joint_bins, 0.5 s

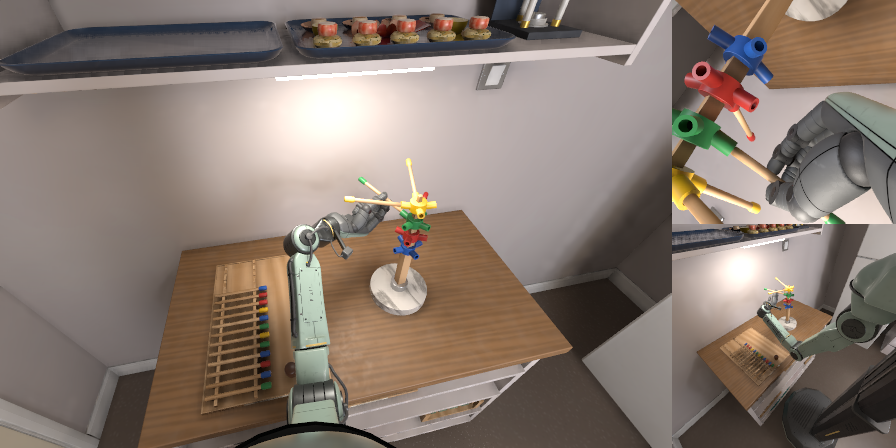R joints 3 23 94 -65 -65 -118, 708 -262 316, 38 -79 48, 34 -36 -87, 5, tips 20 40 148, 30 65 150, 8 64 150, -13 52 67. Torso joints 696. Base. Head -11 43. Camera 111 -16 821, 72 -14 -68, -19 -98 0

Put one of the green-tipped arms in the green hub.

129 125 132 130 129 126 0 128 128 128 128 128 128 128 128 128 128 128 128 128 128 128 128 128 128
